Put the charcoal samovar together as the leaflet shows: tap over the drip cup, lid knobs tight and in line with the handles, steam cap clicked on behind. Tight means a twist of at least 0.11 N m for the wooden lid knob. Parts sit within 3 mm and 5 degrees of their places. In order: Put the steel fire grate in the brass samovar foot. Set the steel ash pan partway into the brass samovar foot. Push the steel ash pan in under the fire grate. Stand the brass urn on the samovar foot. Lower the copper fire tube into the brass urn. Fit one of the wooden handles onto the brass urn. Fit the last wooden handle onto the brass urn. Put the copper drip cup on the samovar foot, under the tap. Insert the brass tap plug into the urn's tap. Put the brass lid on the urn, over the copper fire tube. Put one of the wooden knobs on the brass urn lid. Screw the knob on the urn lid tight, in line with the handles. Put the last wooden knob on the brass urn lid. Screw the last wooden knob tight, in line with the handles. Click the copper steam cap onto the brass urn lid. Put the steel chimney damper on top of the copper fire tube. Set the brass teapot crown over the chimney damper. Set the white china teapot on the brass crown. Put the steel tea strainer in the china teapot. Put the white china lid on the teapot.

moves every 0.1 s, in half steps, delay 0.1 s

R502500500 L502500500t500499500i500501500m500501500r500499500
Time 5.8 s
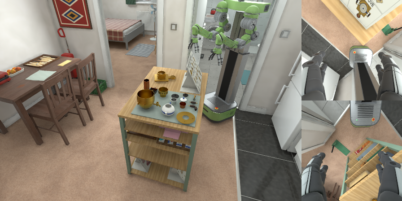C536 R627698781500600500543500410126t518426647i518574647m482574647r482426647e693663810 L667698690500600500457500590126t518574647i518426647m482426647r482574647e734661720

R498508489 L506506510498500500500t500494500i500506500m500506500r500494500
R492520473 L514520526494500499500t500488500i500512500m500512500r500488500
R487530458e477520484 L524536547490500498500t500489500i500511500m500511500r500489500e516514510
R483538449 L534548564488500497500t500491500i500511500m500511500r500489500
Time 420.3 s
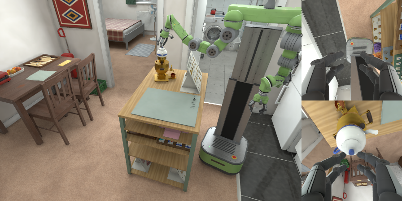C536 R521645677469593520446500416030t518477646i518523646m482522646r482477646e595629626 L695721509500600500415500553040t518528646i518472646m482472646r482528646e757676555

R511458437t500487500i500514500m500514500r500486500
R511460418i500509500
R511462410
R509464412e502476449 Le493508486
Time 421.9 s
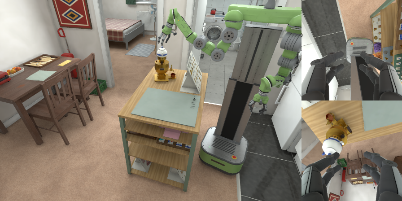C536 R523630645468593521447500415060t518462646i518538646m482538646r482462646e600620608 L695721509500600500415500553040t518528646i518472646m482472646r482528646e757676555

hold
hold
hold
hold
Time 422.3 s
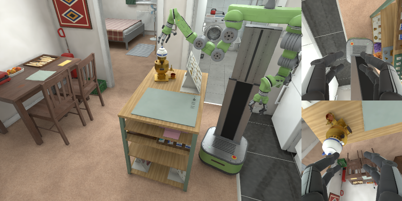C536 R523630645468593521447500415060t518462646i518538646m482538646r482462646e600620608 L695721509500600500415500553040t518528646i518472646m482472646r482528646e757676555

done
